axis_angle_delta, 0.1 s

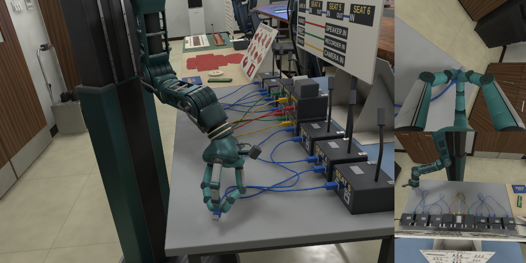R 353 -216 65, 13 -64 -76, -78 -54 33, 5, tips 0 -15 151, 2 1 146, -13 8 151. Base. Camera 631 -683 508, -50 75 -43, 85 51 -10

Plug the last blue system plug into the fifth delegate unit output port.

position: 0.6 0.4 0.3; rotation: 0.00 0.06 1.00 9.0; gripper: 0.0; thumb: -0.1 1.9 -1.1; index: -0.1 -0.2 0.0; middle: 2.3 -2.1 -2.0
base: 0.0 0.0 0.0
